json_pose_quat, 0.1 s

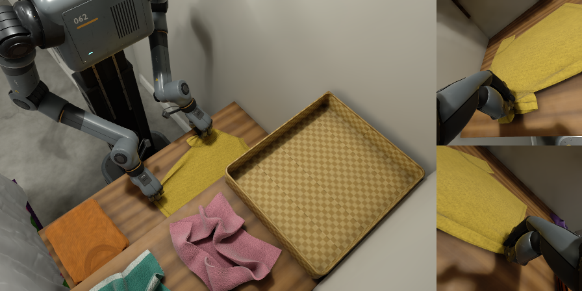R 373 -110 806, -4 0 -100, 100 8 -4, 0, tips 16 44 121, 24 57 124, 6 56 124, -13 52 121. L 287 166 823, -6 0 -100, -93 -36 5, 0, tips 16 -45 120, 24 -56 124, 6 -57 124, -13 -51 121. Base. Camera 875 -259 2010, -37 33 -87, 64 77 2
{"right": {"position": [0.373, -0.110, 0.806], "rotation": [0.014, -0.677, -0.736, 0.014], "gripper": 0.000, "thumb": [0.016, 0.044, 0.121], "index": [0.024, 0.057, 0.124], "middle": [0.006, 0.056, 0.124], "ring": [-0.013, 0.052, 0.121]}, "left": {"position": [0.287, 0.166, 0.823], "rotation": [0.017, 0.823, -0.567, -0.023], "gripper": 0.000, "thumb": [0.016, -0.045, 0.120], "index": [0.024, -0.056, 0.124], "middle": [0.006, -0.057, 0.124], "ring": [-0.013, -0.051, 0.121]}, "base": [0.000, 0.000, 0.000]}

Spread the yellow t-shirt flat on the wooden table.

{"right": {"position": [0.377, -0.111, 0.811], "rotation": [0.022, -0.677, -0.736, 0.026], "thumb": [0.022, 0.073, 0.104], "index": [0.022, 0.035, 0.114], "middle": [0.006, 0.045, 0.119]}, "left": {"position": [0.297, 0.167, 0.836], "rotation": [0.023, 0.810, -0.585, -0.034], "thumb": [0.022, -0.072, 0.105], "index": [0.022, -0.036, 0.115], "middle": [0.006, -0.045, 0.119], "ring": [-0.013, -0.052, 0.121]}}
